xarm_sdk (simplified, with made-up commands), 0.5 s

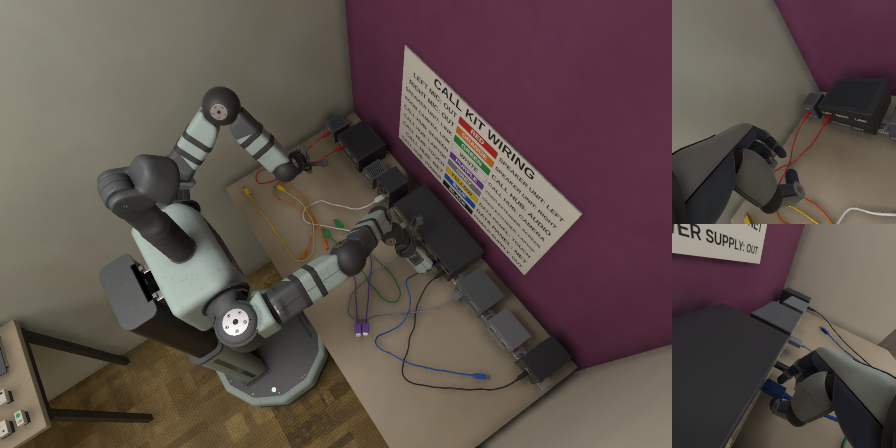R 628 -264 58, 45 -3 -89, -9 -100 -1, 9, tips 6 26 102, 12 58 105, 6 38 53, -8 36 48. L 481 188 204, 20 -7 -98, -34 -94 0, 10, tips 14 -23 91, 15 -55 92, 6 -37 62, -9 -34 55. Base. Camera 210 -557 1411, 17 39 -91, 82 -56 -9
right.set_servo_cartesian([628.0, -264.3, 57.7, -179.1, -27.0, -5.3])
right.set_gripper_position(93)
right.move_thumb(5.6, 26.5, 102.5)
right.move_index(12.2, 58.1, 105.3)
right.move_middle(5.7, 37.8, 52.9)
right.move_ring(-8.1, 35.8, 47.5)
left.set_servo_cartesian([481.1, 188.5, 204.0, -179.9, -12.0, -20.1])
left.set_gripper_position(108)
left.move_thumb(14.1, -23.3, 90.6)
left.move_index(14.7, -55.4, 91.9)
left.move_middle(5.5, -36.9, 62.2)
left.move_ring(-8.8, -34.3, 54.9)
base.move(0.0, 0.0, 0.0)

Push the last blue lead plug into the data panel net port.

right.set_servo_cartesian([585.4, -295.8, 97.9, -178.9, -28.7, -9.2])
right.set_gripper_position(166)
right.move_thumb(12.0, 19.6, 104.1)
right.move_index(13.2, 59.1, 105.3)
right.move_middle(4.7, 36.5, 61.9)
right.move_ring(-8.1, 34.2, 54.7)
left.set_servo_cartesian([481.5, 188.8, 203.8, -179.9, -12.0, -20.1])
left.set_gripper_position(109)
left.move_thumb(14.2, -23.4, 90.6)
left.move_index(14.7, -55.3, 92.0)
left.move_middle(5.5, -37.0, 61.4)
left.move_ring(-8.8, -34.3, 55.0)
